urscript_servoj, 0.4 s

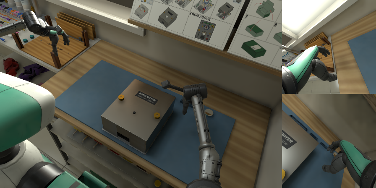R joints 127 61 -111 94 87 -57 26, 618 -292 131, -1 -1 -100, 99 15 -1, 55, tips 14 12 124, 24 82 125, 6 82 125, -10 41 66, -22 39 59. L joints 143 69 -122 99 79 -68 46, 583 377 170, 0 -1 -100, -97 -26 0, 79, tips 15 0 124, 24 -94 125, 7 -94 126, -10 -40 66, -22 -39 60. Torso joints 185. Base. Camera 40 -391 811, 58 32 -75, 52 -85 4
servoj([2.2151, 1.0643, -1.9426, 1.6348, 1.5116, -0.9960, 0.4568]) # right
rq_move(108) # right
set_thumb([0.014, 0.012, 0.124]) # right
set_index([0.024, 0.082, 0.125]) # right
set_middle([0.006, 0.082, 0.125]) # right
set_ring([-0.010, 0.041, 0.066]) # right
set_little([-0.022, 0.039, 0.059]) # right
servoj([2.4884, 1.2090, -2.1235, 1.7276, 1.3848, -1.1789, 0.7991]) # left
rq_move(46) # left
set_thumb([0.015, 0.000, 0.124]) # left
set_index([0.024, -0.094, 0.125]) # left
set_middle([0.007, -0.094, 0.126]) # left
set_ring([-0.010, -0.040, 0.066]) # left
set_little([-0.022, -0.039, 0.060]) # left
set_torso([0.185])
set_base([0.000, 0.000, 0.0000])

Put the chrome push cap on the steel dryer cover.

servoj([2.0225, 0.9051, -1.9065, 1.1952, 1.6875, -0.8667, 0.1191]) # right
rq_move(109) # right
set_thumb([0.015, 0.012, 0.124]) # right
set_index([0.024, 0.083, 0.125]) # right
set_ring([-0.010, 0.041, 0.065]) # right
set_little([-0.021, 0.039, 0.059]) # right
servoj([2.4890, 1.2093, -2.1229, 1.7270, 1.3860, -1.1797, 0.7979]) # left
set_thumb([0.014, 0.000, 0.124]) # left
set_ring([-0.010, -0.040, 0.065]) # left
set_base([0.000, 0.000, -0.0001])
